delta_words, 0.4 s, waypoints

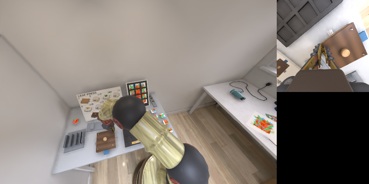R -242 860 324, -1 100 0, -33 0 -94, 11. Base. Camera 924, 0 73 68, 100 0 0

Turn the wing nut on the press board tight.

R up 3 cw 1 open 13 B500500500
